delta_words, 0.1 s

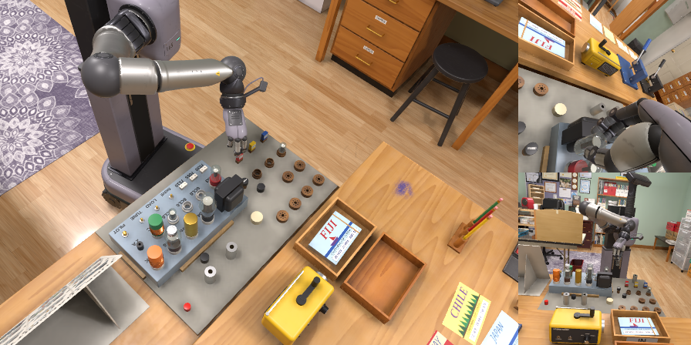R 38 874 673, 1 100 0, 16 0 -99, 13, tips 13 26 104, 20 51 106, 5 51 105, -9 36 47. Base. Camera 1089, 9 82 56, 99 -11 0

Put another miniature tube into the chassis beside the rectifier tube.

R left 60 down 4 near 51 tipaway 0 close 13t504525490i497486495m500490495r500500500 B500500500
